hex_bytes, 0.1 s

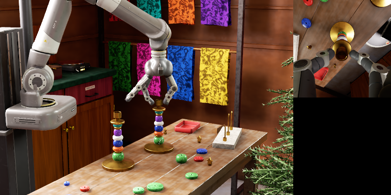R 48 456 1891, 0 100 0, -100 0 -1, 35, tips 0 -30 175, 30 124 157, 0 28 178, -30 122 160. Camera 669, 0 23 97, 100 0 0

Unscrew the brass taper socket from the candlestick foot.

8008008008017FF81FC52800800800800800800800800800800800800
